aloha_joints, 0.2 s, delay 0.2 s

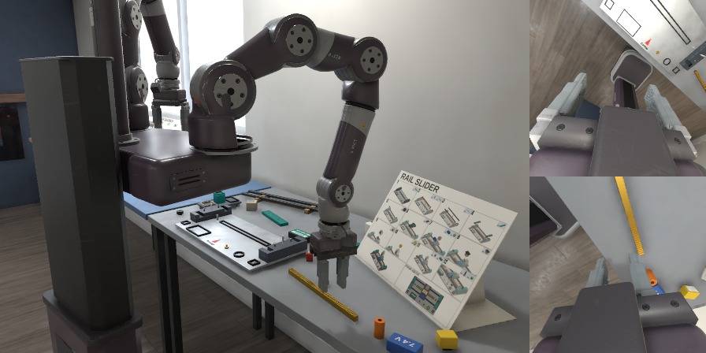R joints 25 57 33 107 1 -18 -89, 284 -293 92, 0 -1 -100, 89 -45 0, 36. L joints 34 2 24 119 0 34 -14, 304 351 389, 0 0 -100, 34 -94 0, 94. Torso joints 909. Base. Camera -451 -796 567, 69 68 -24, 70 -72 -1
[0.590, 0.040, 0.423, 2.079, -0.002, 0.594, -0.244, 1.00, 0.436, 0.992, 0.577, 1.875, 0.016, -0.307, -1.551, 0.39, 0.909, 0.000, 0.000, 0.000]

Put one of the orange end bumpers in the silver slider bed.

[0.606, 0.037, 0.425, 2.084, 0.004, 0.591, -0.264, 1.00, 0.432, 0.986, 0.584, 1.886, 0.018, -0.321, -1.549, 0.39, 0.909, 0.053, -0.068, -0.119]
